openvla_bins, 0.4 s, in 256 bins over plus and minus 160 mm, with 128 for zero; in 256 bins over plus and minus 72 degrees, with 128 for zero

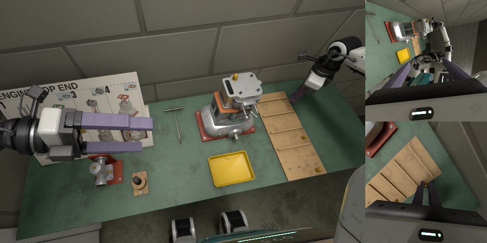R 470 -101 777, -1 44 90, 59 -72 36, 15. L -90 33 398, 93 4 37, 35 -47 -81, 110. Base. Camera 708, 1 -44 -90

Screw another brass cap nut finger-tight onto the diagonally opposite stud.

128 94 60 128 116 103 0 128 128 128 128 128 128 220 128 128 128
